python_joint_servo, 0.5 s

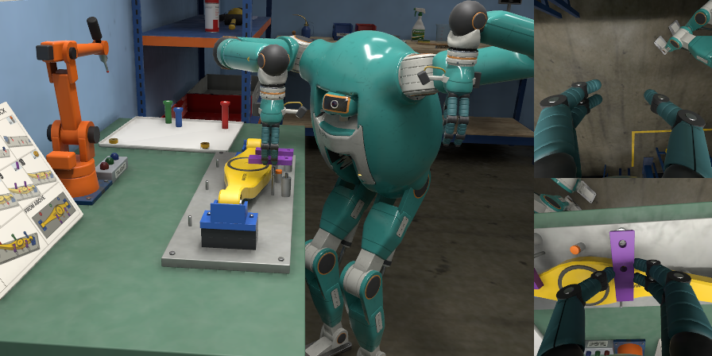R joints 119 22 -72 75 94 -94 33, 484 100 923, 0 -1 -100, 70 72 -1, 22, tips 0 -19 145, 12 20 146, -12 20 147. L joints 118 131 -75 121 -65 102 -119, 296 464 1034, 0 -1 -100, -76 -65 1, 59, tips 0 39 145, 12 -38 147, -12 -38 147. Torso joints 401. Base. Camera 1323 1058 1330, -62 -71 -34, -76 65 3
right.servo_j([2.081, 0.385, -1.264, 1.314, 1.648, -1.640, 0.583])
right.gripper.move(0.022)
right.move_thumb(0.000, -0.019, 0.145)
right.move_index(0.012, 0.020, 0.146)
right.move_middle(-0.012, 0.020, 0.147)
left.servo_j([2.053, 2.282, -1.305, 2.119, -1.135, 1.783, -2.079])
left.gripper.move(0.059)
left.move_thumb(0.000, 0.039, 0.145)
left.move_index(0.012, -0.038, 0.147)
left.move_middle(-0.012, -0.038, 0.147)
torso.move(0.401)
base.move(0.000, 0.000, 0.000)

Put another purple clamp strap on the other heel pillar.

right.servo_j([2.061, 0.404, -1.271, 1.378, 1.610, -1.601, 0.602])
right.gripper.move(0.007)
right.move_thumb(0.000, 0.005, 0.134)
right.move_index(0.012, -0.001, 0.138)
right.move_middle(-0.012, -0.002, 0.138)
left.gripper.move(0.061)
left.move_thumb(0.000, 0.040, 0.145)
left.move_index(0.012, -0.039, 0.147)
